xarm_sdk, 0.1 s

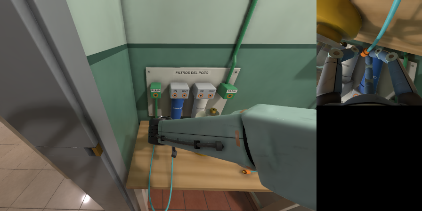R 492 118 99, 62 -39 -68, 56 83 3, 11, tips 0 -24 146, 5 5 145, -9 4 146. Base. Camera 111 213 523, 82 3 -57, 4 -100 0
arm.set_servo_cartesian([491.5, 118.5, 98.8, 177.1, 46.9, 143.8])
arm.set_gripper_position(66)
arm.move_thumb(0.0, -23.8, 145.8)
arm.move_index(5.0, 4.6, 144.7)
arm.move_middle(-8.9, 4.4, 146.2)
base.move(0.0, 0.0, 0.0)

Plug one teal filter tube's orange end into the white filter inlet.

arm.set_servo_cartesian([494.6, 118.4, 139.8, 173.5, 57.1, 144.9])
arm.set_gripper_position(0)
arm.move_thumb(0.0, -17.2, 142.8)
arm.move_index(3.0, -0.8, 142.8)
arm.move_middle(-6.5, 1.6, 144.3)
